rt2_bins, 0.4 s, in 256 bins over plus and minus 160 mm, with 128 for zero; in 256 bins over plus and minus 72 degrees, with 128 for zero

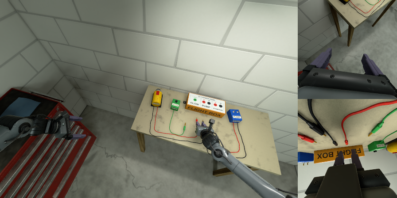R 493 -449 67, 71 -28 -64, 37 93 0, 26. L 588 277 230, 16 -54 -82, -98 -16 -9, 94. Base. Camera 229 -18 921, 54 -14 -83, -25 -97 0

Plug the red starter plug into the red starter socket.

0 128 128 126 128 128 128 184 128 128 128 128 128 128 0 128 128 128
